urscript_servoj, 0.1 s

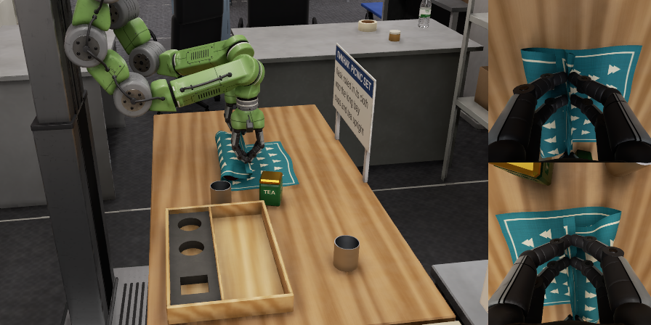R joints -8 -23 44 81 133 130 -39, 414 -154 82, -1 0 -100, -100 0 1, 0, tips 18 -2 146, 18 7 146, -18 7 147, -18 -6 147. L joints -25 -10 29 87 130 134 -25, 410 45 82, 0 0 -100, 100 0 0, 0, tips 18 5 147, 18 -10 147, -18 -8 146, -18 7 147. Torso joints 812. Base. Camera 269 -1614 806, 8 89 -45, 99 -10 -2
servoj([-0.1325, -0.3941, 0.7735, 1.4183, 2.3228, 2.2657, -0.6838]) # right
rq_move(255) # right
set_thumb([0.018, -0.002, 0.146]) # right
set_index([0.018, 0.007, 0.146]) # right
set_middle([-0.018, 0.007, 0.147]) # right
set_ring([-0.018, -0.006, 0.147]) # right
servoj([-0.4352, -0.1769, 0.5074, 1.5164, 2.2681, 2.3425, -0.4356]) # left
rq_move(255) # left
set_thumb([0.018, 0.005, 0.147]) # left
set_index([0.018, -0.010, 0.147]) # left
set_middle([-0.018, -0.008, 0.146]) # left
set_ring([-0.018, 0.007, 0.147]) # left
set_torso([0.812])
set_base([0.000, 0.000, 0.0000])

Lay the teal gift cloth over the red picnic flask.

servoj([-0.1318, -0.3932, 0.7754, 1.4169, 2.3211, 2.2683, -0.6861]) # right
set_thumb([0.019, 0.020, 0.131]) # right
set_index([0.018, -0.027, 0.123]) # right
set_middle([-0.018, -0.029, 0.122]) # right
set_ring([-0.018, 0.030, 0.121]) # right
servoj([-0.4349, -0.1761, 0.5093, 1.5151, 2.2663, 2.3453, -0.4382]) # left
set_thumb([0.018, -0.022, 0.130]) # left
set_index([0.018, 0.026, 0.123]) # left
set_middle([-0.018, 0.026, 0.123]) # left
set_ring([-0.018, -0.029, 0.122]) # left
set_base([0.000, 0.000, 0.0002])
